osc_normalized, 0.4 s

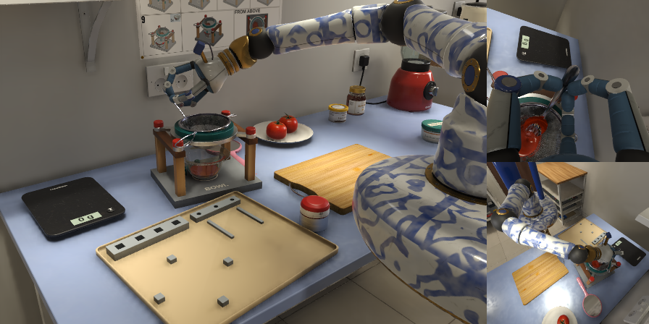R 706 163 226, 34 81 -47, 92 -39 -1, 8, tips 0 -16 132, 5 5 132, -10 6 130. Base. Camera -169 693 526, 69 -60 -42, -65 -76 1

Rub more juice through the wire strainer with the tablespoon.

[-0.067, -0.154, 0.004, 0.000, 0.000, 0.000, 1.00, 0.000, 0.000, 0.000, 0.000, 0.000, 0.000, 0.000, 0.000, 0.000, 0.000, 0.000, 0.000]
